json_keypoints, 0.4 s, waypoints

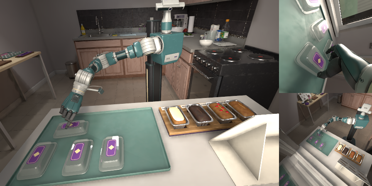R 260 -758 64, -17 -49 -85, 93 -36 2, 54, tips 15 0 125, 15 94 125, 6 43 74, -10 40 66, -21 39 59. Base. Camera 922 -718 516, -77 42 -49, 50 87 -4
{"arm": {"points": [280.2, -698.9, 167.0, 225.0, -744.5, 63.8, 294.0, -771.0, 65.1], "thumb": [15.4, -0.4, 124.6], "index": [15.2, 93.8, 125.4], "middle": [6.3, 43.2, 73.9], "ring": [-9.9, 40.3, 65.9], "little": [-21.1, 39.4, 59.2]}, "base": [0.0, 0.0, 0.000]}

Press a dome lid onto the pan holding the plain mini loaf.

{"arm": {"points": [284.0, -699.8, 133.1, 228.2, -745.3, 30.1, 297.9, -771.4, 30.8], "thumb": [15.7, -0.6, 124.6], "index": [15.2, 94.0, 125.4], "middle": [6.3, 43.3, 73.6], "ring": [-10.0, 40.2, 65.4], "little": [-20.9, 39.4, 59.3]}, "base": [-0.1, -0.1, 0.000]}
